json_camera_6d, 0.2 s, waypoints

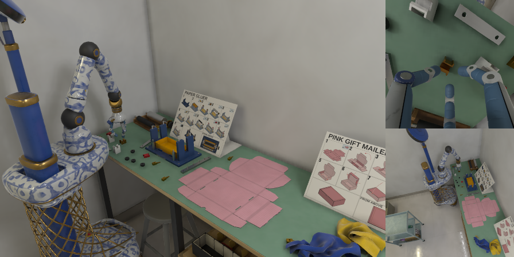R -434 35 1990, 5 91 42, -63 -29 72, 36, tips 0 -27 146, 22 13 146, -22 13 146. Base. Camera 915, -6 -90 -43
{"arm": {"position": [-0.434, 0.035, 1.990], "rotation": [-0.774, 0.300, -0.557, -0.631, -0.293, 0.719], "gripper": 0.036, "thumb": [0.000, -0.027, 0.146], "index": [0.022, 0.013, 0.146], "middle": [-0.022, 0.013, 0.146]}, "base": [0.000, 0.000, 0.000]}

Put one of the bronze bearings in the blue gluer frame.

{"arm": {"position": [-0.436, 0.044, 1.995], "rotation": [-0.767, 0.305, -0.565, -0.640, -0.298, 0.708], "gripper": 0.040, "thumb": [0.000, -0.028, 0.146], "index": [0.024, 0.014, 0.146], "middle": [-0.024, 0.014, 0.146]}, "base": [0.000, 0.000, 0.000]}
